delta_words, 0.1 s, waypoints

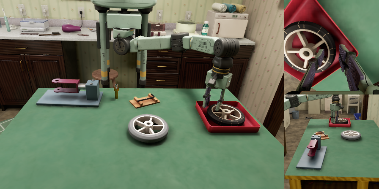R 319 439 740, 0 100 0, -78 0 63, 38. Base. Camera 486, 2 48 88, 100 -4 0

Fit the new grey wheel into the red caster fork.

R left 9 up 18 tipaway 0 B500500500
